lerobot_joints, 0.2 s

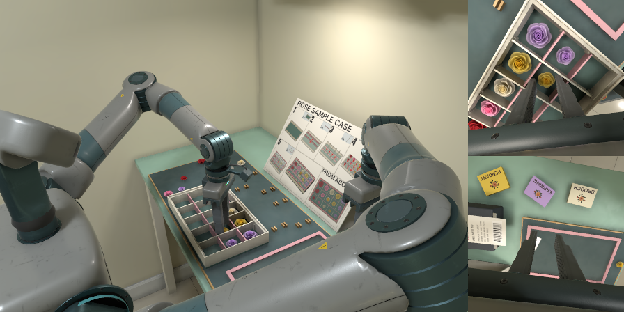R joints 131 35 -126 92 -58 81 -39, 627 -256 173, 0 0 -100, -99 13 0, 34. L joints 114 31 -108 123 -75 75 33, 481 111 48, 0 0 -100, -80 -60 0, 36. Torso joints 527. Base. Camera 76 -582 727, 48 73 -49, 82 -57 -5
{"right_j1.pos": 130.9, "right_j2.pos": 35.5, "right_j3.pos": -125.6, "right_j4.pos": 91.7, "right_j5.pos": -58.0, "right_j6.pos": 81.1, "right_j7.pos": -39.0, "right_grip.pos": 26, "left_j1.pos": 113.7, "left_j2.pos": 31.4, "left_j3.pos": -107.9, "left_j4.pos": 122.6, "left_j5.pos": -75.3, "left_j6.pos": 75.2, "left_j7.pos": 32.9, "left_grip.pos": 28, "t1.pos": 527.2, "forward.pos": 0.0, "left.pos": 0.0, "turn_left.pos": 0.0}

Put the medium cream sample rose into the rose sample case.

{"right_j1.pos": 130.8, "right_j2.pos": 35.5, "right_j3.pos": -125.6, "right_j4.pos": 91.8, "right_j5.pos": -58.0, "right_j6.pos": 81.0, "right_j7.pos": -38.9, "right_grip.pos": 26, "left_j1.pos": 116.2, "left_j2.pos": 33.0, "left_j3.pos": -107.5, "left_j4.pos": 120.4, "left_j5.pos": -72.1, "left_j6.pos": 77.1, "left_j7.pos": 28.8, "left_grip.pos": 28, "t1.pos": 527.7, "forward.pos": 0.0, "left.pos": 0.0, "turn_left.pos": 0.0}
